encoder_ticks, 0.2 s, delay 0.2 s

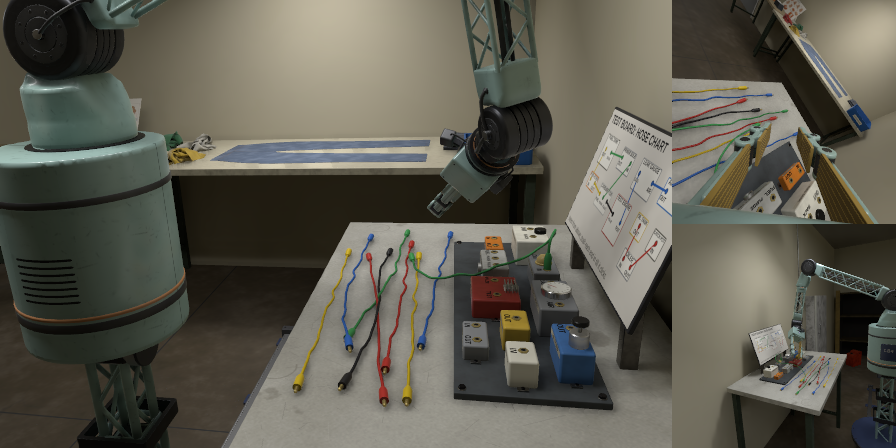R joints 88 61 108 64 60 -27, 316 -621 162, 77 30 -56, 61 -60 52, 52. Torso joints 348. Base. Camera -886 -612 501, 93 18 -31, 17 -98 -5
3051,2738,3280,2781,2735,1742,52,348,0,0,2048

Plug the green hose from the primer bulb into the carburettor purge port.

3045,2768,3328,2878,2762,1834,52,348,0,0,2048
